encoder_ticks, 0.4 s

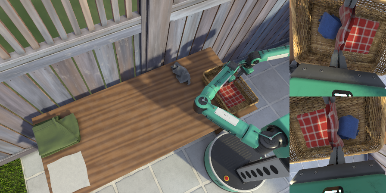R joints 102 30 -112 101 102 -65 -24, 576 -82 948, -1 15 -99, 100 -1 -1, 2. L joints 84 28 -87 98 87 -83 -20, 581 53 950, 0 -13 -99, -100 0 0, 3. Torso joints 636. Base. Camera 142 972 2326, 38 -19 -90, -44 -90 1
3212,2388,773,3194,3210,1312,1780,2,2999,2368,1057,3166,3036,1098,1820,3,636,0,0,2048

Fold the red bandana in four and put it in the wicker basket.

3220,2405,760,3268,3172,1333,1843,0,2998,2389,1042,3237,3022,1112,1867,2,636,0,0,2048
